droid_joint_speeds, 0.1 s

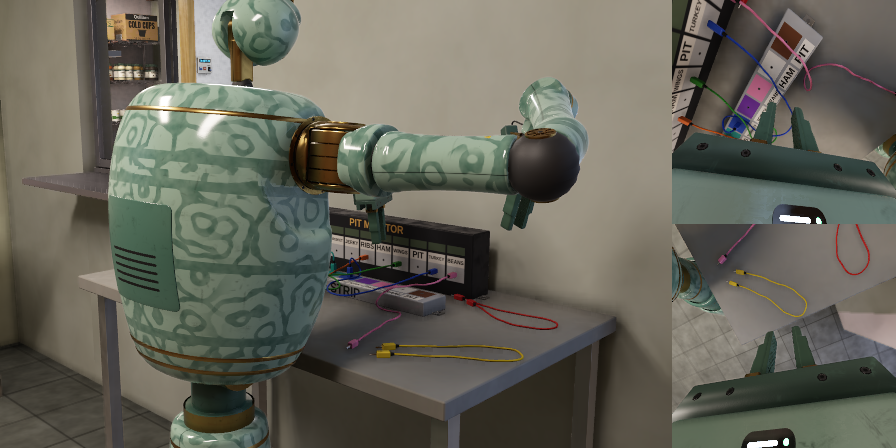R joints 91 87 -68 120 146 -111 -7, 371 -364 1085, 6 29 -96, 98 -22 -1, 23. L joints 100 22 -97 94 116 -93 30, 505 55 982, 10 -7 -99, -94 -34 -7, 23. Torso joints 328. Base. Camera -782 -1026 1311, 72 68 -18, 69 -73 0

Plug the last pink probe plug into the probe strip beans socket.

[0.00, 0.01, 0.00, 0.00, 0.00, 0.00, -0.01, 0.79, -0.04, -0.14, 0.04, 0.11, 0.28, -0.16, -0.40, 0.79, 0.000, 0.000, 0.000, 0.00]
